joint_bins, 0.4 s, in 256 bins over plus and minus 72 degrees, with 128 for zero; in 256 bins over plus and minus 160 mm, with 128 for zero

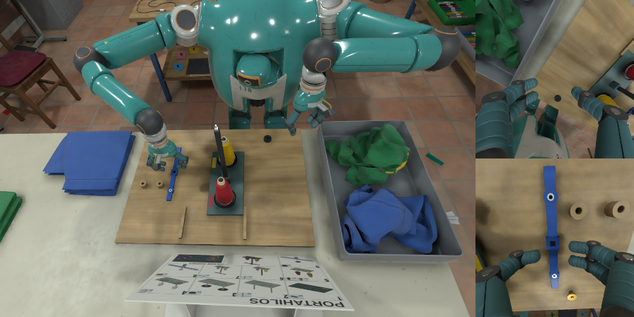R joints 64 80 -61 117 -98 80 -38, 403 -308 866, 1 -2 -100, 2 -100 2, 38, tips 0 -28 129, 12 27 131, -12 27 131. L joints 97 61 -62 122 -77 96 25, 369 130 1038, 0 0 -100, 52 -85 0, 52, tips 0 35 145, 12 -34 147, -12 -34 147. Torso joints 468. Base. Camera 877 -9 1622, -56 -7 -83, -4 100 -6

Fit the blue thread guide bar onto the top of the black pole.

123 124 125 125 122 124 128 77 128 128 128 128 128 128 128 128 128 128 128 128 128 128 128 128 105 128 128 128 128 128 128 128 128 128 128 128 128 128
